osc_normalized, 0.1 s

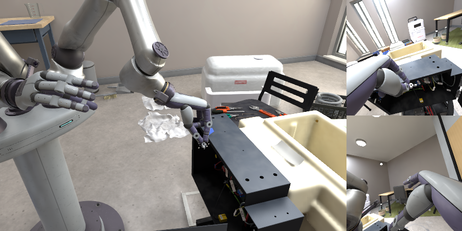R 492 -20 1009, 69 61 -38, 68 -39 61, 106, tips 16 -12 136, 28 115 137, 6 116 138, -18 116 134. L 621 219 830, 34 -3 -94, -47 -87 -14, 0, tips 17 -44 137, 23 -56 138, 5 -36 92, -11 -28 71. Camera 903 -266 1216, -54 68 -49, 79 61 -3

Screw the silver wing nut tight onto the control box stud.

[0.000, 0.000, 0.000, 0.000, 0.000, 0.000, -1.00, 0.000, 0.000, 0.000, 0.000, 0.000, 0.000, 0.000, 0.000, 0.000, 0.000, 0.000, 0.000, -0.064, -0.028, -0.026, 0.090, 0.013, -0.070, 1.00, 0.000, 0.000, 0.000, 0.000, 0.000, 0.000, 0.000, 0.000, 0.000, 0.000, 0.000, 0.000]
